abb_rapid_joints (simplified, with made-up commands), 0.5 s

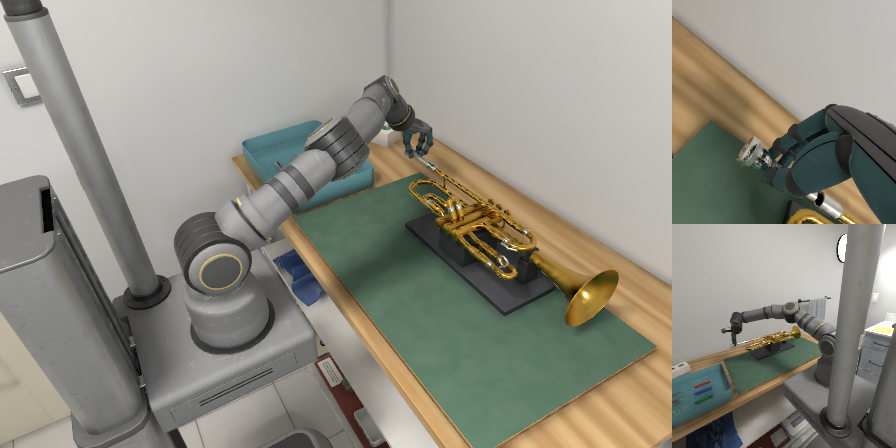R joints 2 65 62 61 -86 59 70, 634 255 139, 0 9 -100, 99 -12 -1, 8, tips 13 28 105, 21 47 106, 5 48 105. Torso joints 581. Base. Camera -11 -626 747, 33 73 -60, 88 -47 -8
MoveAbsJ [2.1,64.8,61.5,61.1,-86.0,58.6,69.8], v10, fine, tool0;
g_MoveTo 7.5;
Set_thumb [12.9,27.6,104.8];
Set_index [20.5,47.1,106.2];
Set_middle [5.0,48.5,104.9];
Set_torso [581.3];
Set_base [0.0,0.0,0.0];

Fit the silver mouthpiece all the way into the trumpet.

MoveAbsJ [3.7,64.0,61.6,62.9,-85.8,57.9,69.9], v20, fine, tool0;
g_MoveTo 0.0;
Set_thumb [14.0,39.5,101.0];
Set_index [19.0,40.7,104.1];
Set_middle [4.4,42.9,102.4];
Set_base [0.0,-0.1,0.0];
